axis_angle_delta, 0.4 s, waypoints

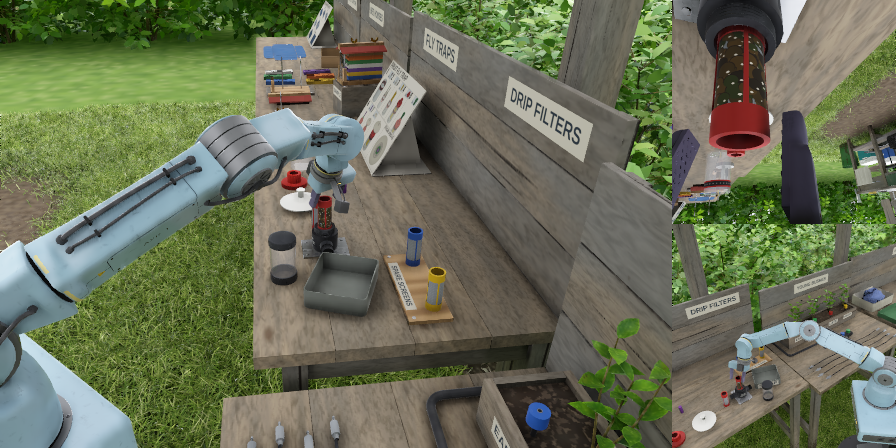R 765 16 134, 11 40 -91, -97 25 0, 58. Camera -60 -641 669, 71 51 -49, 59 -81 1

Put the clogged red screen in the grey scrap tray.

position: 0.0 0.0 -2.2; rotation: -0.41 -0.70 -0.59 0.2; gripper: 5.5
